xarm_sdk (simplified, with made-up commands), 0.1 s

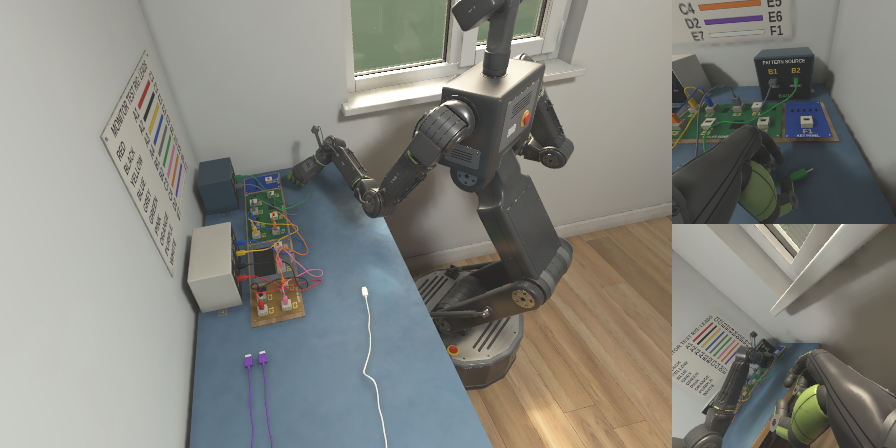R 278 -84 130, 0 100 -9, 100 0 -1, 9, tips 18 30 106, 18 64 108, 7 44 74, -10 40 66, -21 39 60. L 611 252 27, 51 -15 -85, -29 -96 0, 8, tips 18 -30 106, 18 -63 108, 7 -44 74, -10 -40 66, -21 -39 60. Base. Camera -429 1079 898, 55 -53 -65, -74 -67 -9
right.set_servo_cartesian([278.1, -83.9, 129.9, -175.6, -84.9, 85.4])
right.set_gripper_position(76)
right.move_thumb(17.8, 30.5, 106.5)
right.move_index(17.7, 64.1, 107.8)
right.move_middle(6.6, 44.0, 74.4)
right.move_ring(-10.1, 40.4, 66.2)
right.move_little(-21.0, 39.5, 59.5)
left.set_servo_cartesian([610.8, 251.5, 26.6, -179.9, -32.0, -17.0])
left.set_gripper_position(74)
left.move_thumb(17.7, -30.0, 106.4)
left.move_index(17.7, -63.2, 107.7)
left.move_middle(6.6, -43.6, 74.0)
left.move_ring(-10.0, -40.1, 66.0)
left.move_little(-21.4, -39.0, 59.7)
base.move(0.0, 0.0, 0.0)

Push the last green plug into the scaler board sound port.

right.set_servo_cartesian([278.9, -84.2, 129.7, -175.7, -84.9, 85.5])
right.set_gripper_position(77)
right.move_index(17.8, 64.2, 108.2)
right.move_middle(6.6, 44.1, 74.5)
right.move_ring(-9.9, 40.3, 66.2)
right.move_little(-21.2, 39.5, 59.3)
left.set_servo_cartesian([628.1, 244.3, 6.3, -180.0, -31.9, -13.7])
left.move_thumb(17.8, -29.8, 105.9)
left.move_index(17.5, -63.3, 107.8)
left.move_middle(6.5, -44.1, 73.5)
left.move_ring(-10.1, -40.2, 65.2)
left.move_little(-21.3, -39.1, 59.8)
